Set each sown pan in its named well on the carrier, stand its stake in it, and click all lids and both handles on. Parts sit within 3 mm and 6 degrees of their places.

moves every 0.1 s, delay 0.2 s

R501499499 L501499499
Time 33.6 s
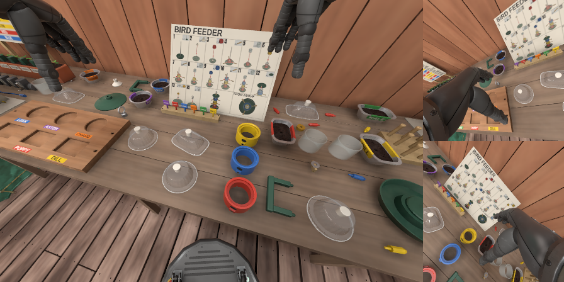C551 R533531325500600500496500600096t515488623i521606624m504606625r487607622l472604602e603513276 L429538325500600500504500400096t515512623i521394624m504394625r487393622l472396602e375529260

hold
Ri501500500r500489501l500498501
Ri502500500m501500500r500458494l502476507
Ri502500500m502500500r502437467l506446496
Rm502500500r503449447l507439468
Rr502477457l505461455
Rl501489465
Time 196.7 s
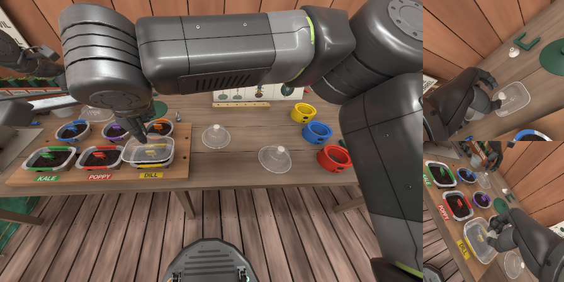C551 R456570309500600500447500585009t515533624i524557625m506558625r490543556l478541551e548523301 L380581367500600500503500400032t515476624i524430625m506430626r490460566l479461559e375549266

R502508499501498501500
R503517499502496501500
R503520499
R502516499501498501500 L501500499
R501514499500499500500 L502509499
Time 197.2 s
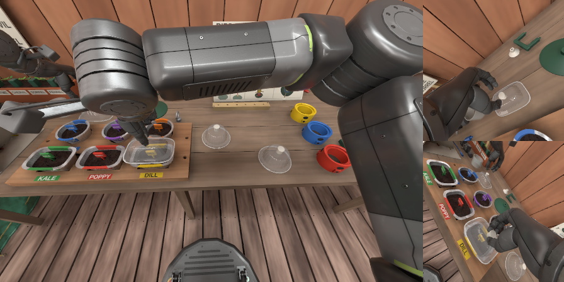C551 R457574309499600501444499583009t515533624i524557625m506558625r490543556l478541551e550526302 L380581367500600500503500400032t515476624i524430625m506430626r490460566l479461559e375549266

R501512499 L502518498t500498500i500502500m500502500
R500511499t500520493i497489496e498503501 L502523499t500494499i499503500m500503499
R501514499 L501521499t500498500i500502500m500502500
Rt502520492i497490496m500490495 L501514500
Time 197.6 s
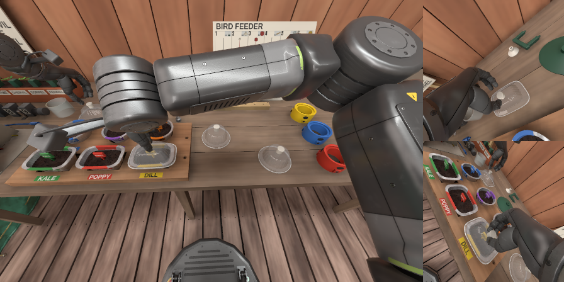C551 R457579309499600501443498582009t515534624i525557625m506558625r490543556l478541551e550528303 L380584367500600500503500400031t515476624i524430625m506430626r490460566l479461559e374551266

R501513500 L501507500
hold
Lt500498500i500503500m500503500
Lt500496500i500505500m500505500
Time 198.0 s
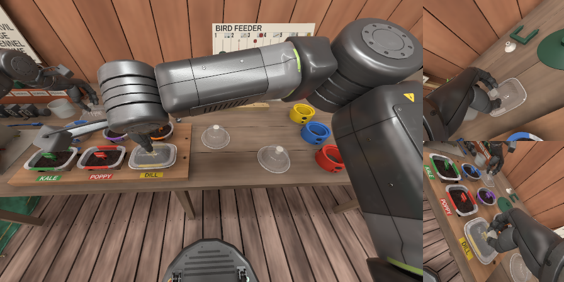C551 R456580310499600501443498582009t515533624i524557625m506558625r490543556l478541551e549528304 L380591368500600500503500400026t515474624i524432625m506433625r490460566l479461559e373554267

Lt500495500m500505500
R502513499 Lt500495500i500505500m500505500
Lt500496500i500505500m500505500
L500499500t500496500i500505500m500501500
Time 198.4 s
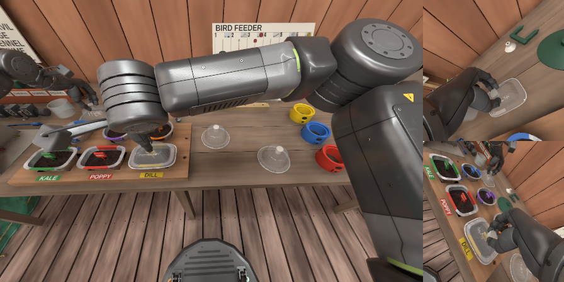C551 R456580310499600501443498582010t515533623i524557625m506557625r490543556l478541551e549528304 L380591368500600500503500400019t515471624i524436625m506437625r490460566l479461559e373554267

Lt500495500i500505500
Lt500499500i500502500m500502500
Lt501492497i499504498m500506497r500500499
Lt501484494i498507497m499510496r500500497l500500497
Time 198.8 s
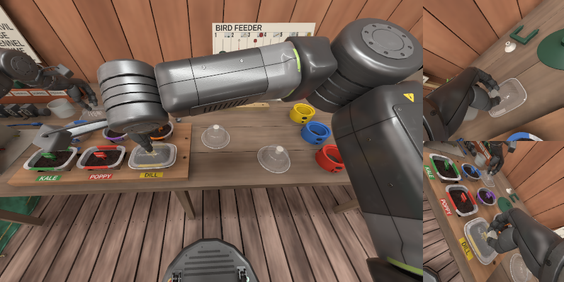C551 R456580310498600501443498582010t515533623i524557625m506558625r490543556l478541551e549528304 L380591368500600500503500400013t515468625i524441626m506438626r490460566l479461559e373554267

Lt502478492i498510496m499512495l501500497
Lr500500497
Lr500500497l501499498
Ll500500498
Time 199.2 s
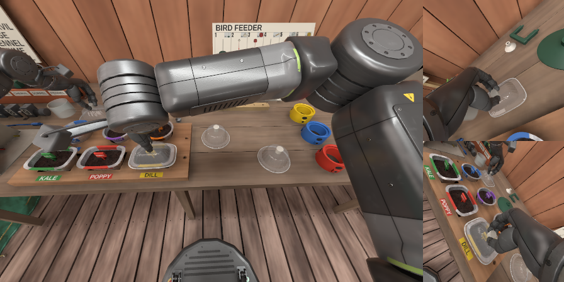C551 R456580310498600501443498582010t515533623i524557625m506558625r490543556l478541551e549528304 L380591368500600500503500400009t515466624i524443625m506440625r490460563l479461557e373554267

Lr500500497l500500498
Lr500500497l500500498
hold
Lr500499498l500499498
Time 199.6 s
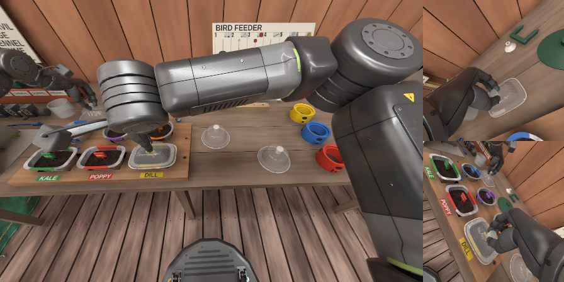C551 R456580310498600501443498582010t515533623i524557625m506558625r490543556l478541551e549528304 L380591368500600500503500400009t515466624i524443625m506440625r490460559l479460554e373554267

L501500501
hold
Lr499499499l500499499
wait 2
R502507499 L500487500r500499499
R502501499 L500472500
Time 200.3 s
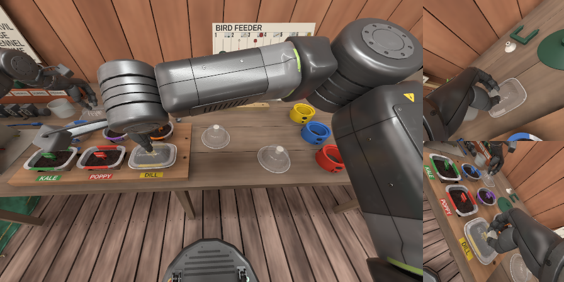C551 R456580310498600502443498582010t515533623i524557625m506558625r490543556l478541551e549528304 L380591368500600500503500400009t515466624i524443625m506440625r490459557l478459551e374554267

R502496499 L501455498500500500500
R502491499 L503449492
R502491498 L504453476
L505466458e484491471
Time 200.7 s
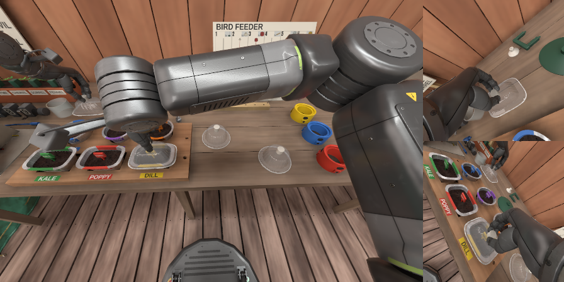C551 R457578309500600501443499582010t515533623i523557625m506558625r490543556l478541551e550527303 L380577366501600500503500400009t516466624i524443625m506440625r490458556l478458551e375549266

L504482445e477499456
L505492442
L506499441
R501498500 L507499441
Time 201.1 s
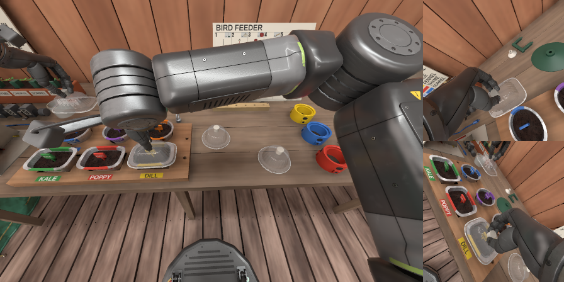C551 R457577309499600501443499582010t515533623i523557625m506558625r490543556l478541551e550527303 L381568351500600501503501400009t516466624i524443625m506440625r490458556l478458551e370547257

L506500439
L506500440499499499500
L506501441
L506502445
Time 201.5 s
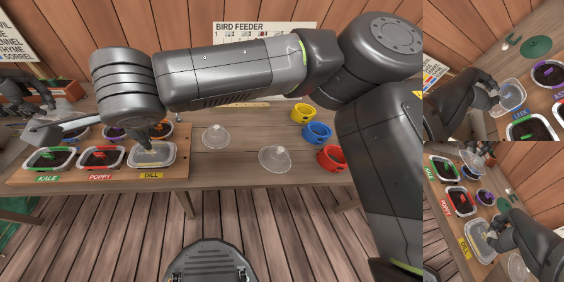C551 R457577309499600501443499582010t515533623i523557625m506558625r490543556l478541551e550527303 L383568329500600501503501400009t516466624i524443625m506440625r490458556l478458551e363550238

L505504455
L504506467
L503505482t500480492r500499500
hold
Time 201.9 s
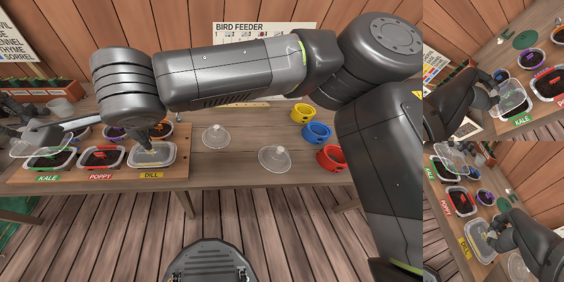C551 R457577309499600501443499582010t515533623i523557625m506558625r490543556l478541551e550527303 L385569310500600501504501400009t516466624i524443625m506440625r490458556l478458551e361555221

L501500499500500500500
hold
L501499499
hold
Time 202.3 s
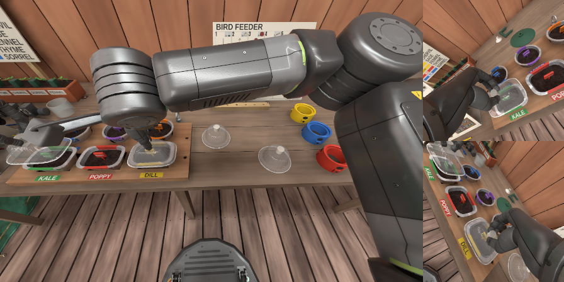C551 R457577309499600501443499582010t515533623i523557625m506558625r490543556l478541551e550527303 L385570307501600500504500400009t515465624i524443625m506440625r490457556l478458551e361556216

hold
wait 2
L501498498
hold
hold
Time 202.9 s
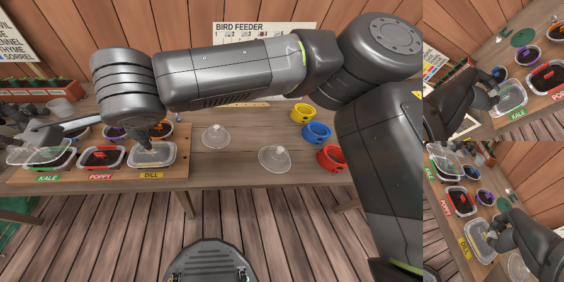C551 R457577309499600501443499582010t515533623i523557625m506558625r490543556l478541551e550527303 L385570307501600500504500400009t515465624i524443625m506440626r490457556l478458551e361556216

hold
R500503500500501501500
R499506501501503501500
R499505500
hold
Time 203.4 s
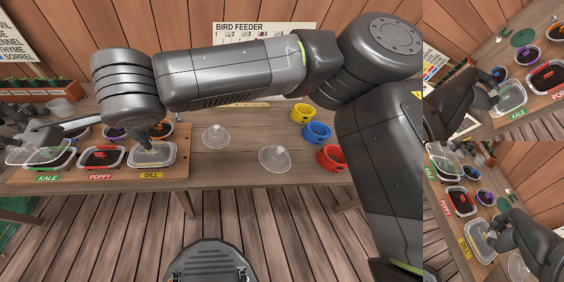C551 R457577309499600501443498582010t515533623i523557625m506558625r490543556l478541551e550527303 L385570307501600500504500400009t515465624i524443625m506440626r490457556l478458551e361556216

R501499499
hold
hold
R501499499
hold
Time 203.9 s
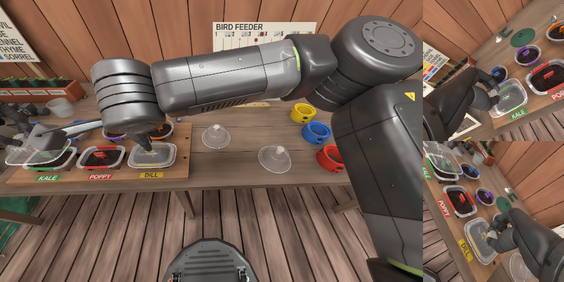C551 R456579309499600502445498584010t515533623i523557625m506558625r490543556l478541551e549528303 L385570307501600500504500400009t515465624i524443625m506440626r490457556l478458551e361556216

hold
R501499499t501516496i499493498m500493497
Rt500505499i500498499m500497499 Lt501481493i497509496m500512494
Rt500499500i500501500m500501500
Rt500498500
Rt500498500i499501500m500502500
Rt500498500i500502500m500502500
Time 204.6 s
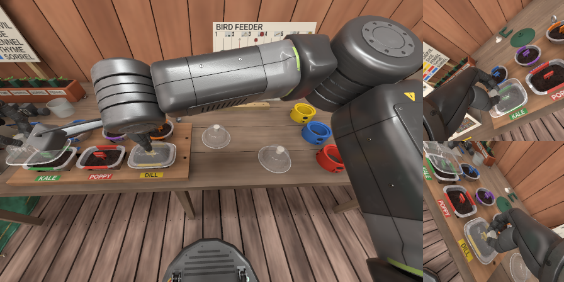C551 R456579309499600502445498584011t515532624i524558625m506558625r490543556l478541551e549528303 L385570307501600500504500400009t515466624i524443625m507440625r490457556l478458551e361556216

hold
Rt500498500
Rt500496500i500502500m500502500
R501498499t500491500i500508500m500508500r500498503l500499503
Rt500490500r500498506
R501496499r500498506l501497504
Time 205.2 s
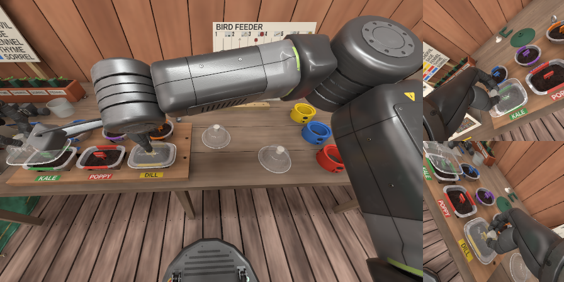C551 R456579309499600502445498584018t515529624i524562625m506562625r490543556l478541551e549528303 L385570307501600500504500400009t515466624i523443625m507440625r490457556l478458551e361556216

R501496499t500500501m500502500r500500502l501499504
Rt500503501i500501500r500500502l501499504
Rr500500502
Rt500502500l500500502
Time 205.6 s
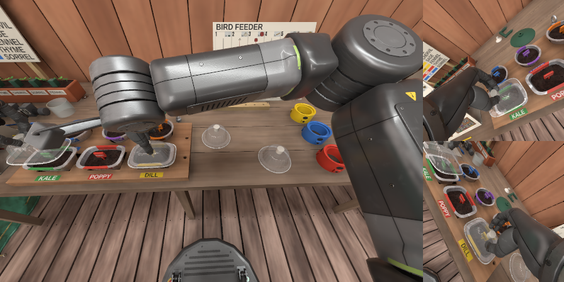C551 R456578309499600502445498584033t515521624i524569625m506569625r490540562l479539556e549527303 L385570307501600500504500400009t515466624i523443625m507440625r490457556l478458551e361556216

Rr500500502
Rr500500502l500500501
hold
hold
R502499499
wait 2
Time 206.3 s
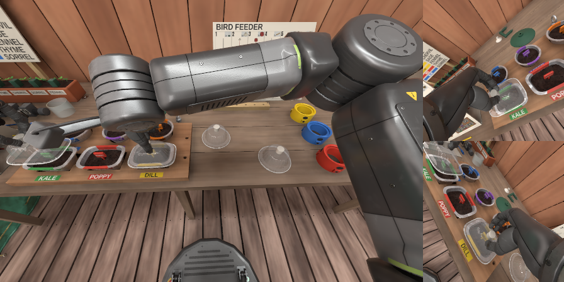C551 R456578309499600502445498584030t515524624i524569625m506569625r490540566l479539559e549527303 L385570307501600500504500400009t515466624i523443625m507440625r490457556l478458551e361556216

hold
L502508498501502501500
L503518497501503502500e500506490
Re499497500 L503521497501503502500
L502517498
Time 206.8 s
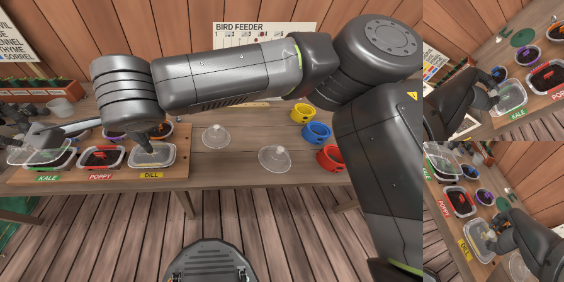C551 R456578309499600502445498584030t515524624i524569625m506569625r490540566l479539559e549527303 L385571307500600501503501400009t515466624i523443625m507440625r490457556l478458551e361556216

R501498499 L501513499
L501512499
L501511499i499508497
L501514499
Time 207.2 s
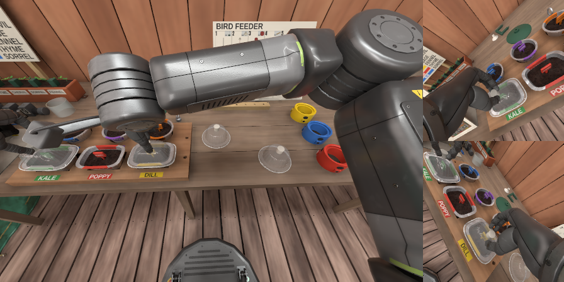C551 R456578309499600502445497584030t515524624i524569625m506569625r490540566l479539559e549526303 L385578306499600501501501400009t515466624i523443625m507440625r490457556l478458551e362557212

L501514500t503480493i498509497m499511495
hold
hold
L500508500
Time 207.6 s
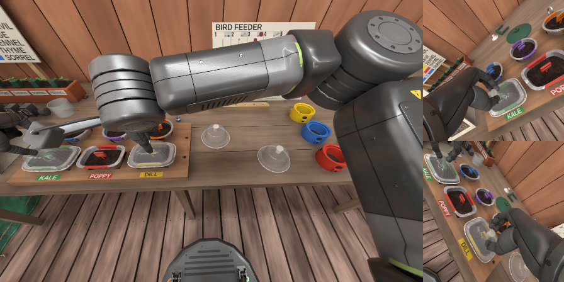C551 R456578310499600502445497584030t515524624i524569625m506569625r490540566l479539559e548527304 L385579307498600503501503400009t515465623i524443625m507439625r490457556l478458551e361557212

L500502500
L500496500
L501492500
L501491499
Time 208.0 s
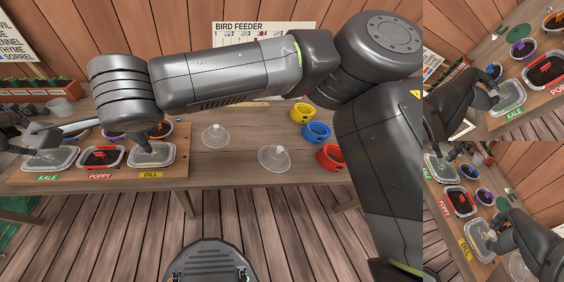C551 R456578309499600502445498584030t515524624i524569625m506569625r490540566l479539559e548527303 L385579306499600501500501400009t515465624i524442625m506440625r490457556l478458551e361557212

R502498499500500501500
hold
hold
R501499499
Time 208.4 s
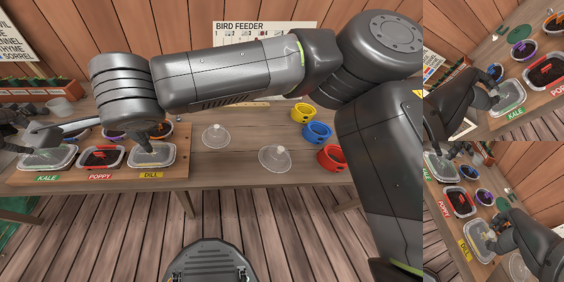C551 R456578309498600502445497584030t515524624i524569625m506569625r490540566l479539559e549526303 L385577306499600501501501400009t515465624i524442625m506440625r490457556l478458551e362557212

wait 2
L502502500500499499500
L501505500501498499500
L501505500t501481492
hold
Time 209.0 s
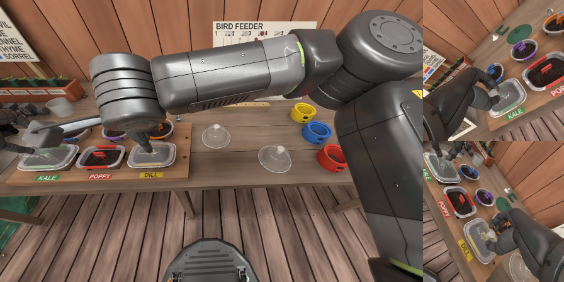C551 R456578309498600502445497584030t515524624i524569625m506569625r490540566l479539559e549527303 L386578306499600501501501400009t515465624i524442625m506440625r490457556l478458551e362557212

L501499500500500500500
hold
hold
hold
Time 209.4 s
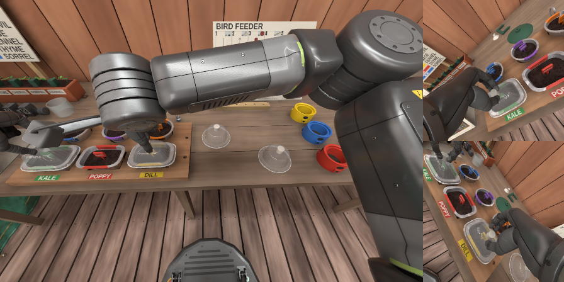C551 R456578309498600502445497584030t515524624i524569625m506569625r490540566l479539559e550527303 L385579306500600502502502400009t515465623i523442625m506440625r490457556l478458551e362557211

Lt501485495i499507497m499508496
Lt500495499i500502499m500503499
Lt500501500i500499500m500499500
Lt500501500i500498500
Lt500502500i499498500m500498500
Lt500502500i500498500m500498500
Lt500502500i500498500m500498500
Lt500502500i500499500
Lt500504500i500498500m500497500
L501498499t500510500i500493500m500494500r500501502l500501501
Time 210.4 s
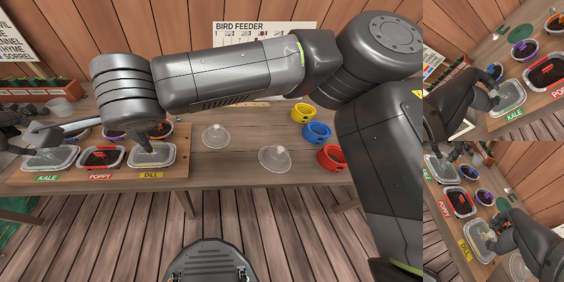C551 R456578309498600502445497584030t515524624i524569625m506569625r490540566l479539559e549527303 L385579306500600502502502400015t515468623i524439625m506436625r490457556l478458551e362557211

L501497499t500511501i500493500r500502506l501502505
L501496499r500501504l500501504
L501496499t500501501r500501503l500501503
Lt500498500i500499500r500500502l500500502
